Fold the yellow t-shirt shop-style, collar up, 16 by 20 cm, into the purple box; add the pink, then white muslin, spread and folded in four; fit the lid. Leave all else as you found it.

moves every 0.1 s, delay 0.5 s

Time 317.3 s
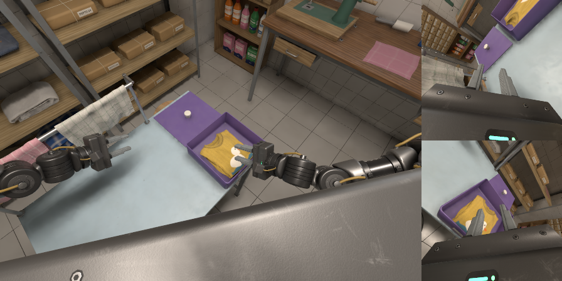C560 R521652324431550553494423564035e627598298 L424652334559550563505577436035e348574255 E488560

B507500586
B506500586
B506500585
B506500582
B506500579
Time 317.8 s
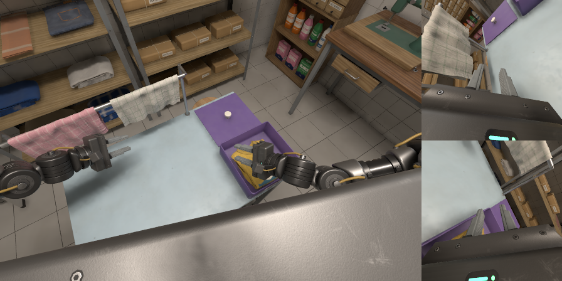C560 R521652324431550553494423564035e627598298 L424652334559550563505576436035e348574254 E488560

B506500574
B505500570
B505500564
B504500557
B504500551
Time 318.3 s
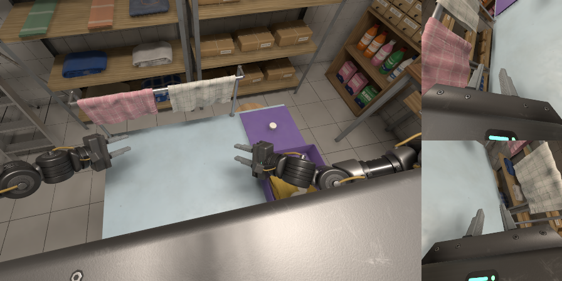C560 R521652324431550553494423564035e627598298 L424652334559550563505577436035e349574254 E488560

B503500543
B503500535
R501500500 L501500501 B502500526
R502500500 B502500518
L502499501 B501500508
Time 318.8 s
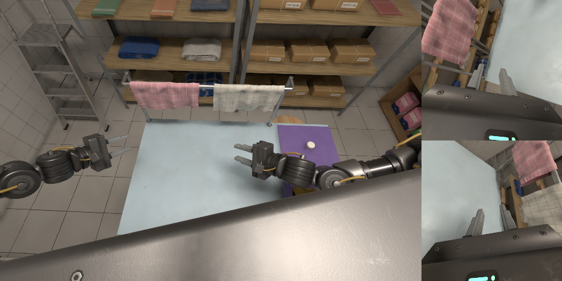C560 R521652324431550553494423564035e628598296 L424652334559550563505577436035e349574256 E488560

hold
hold
hold
hold
hold
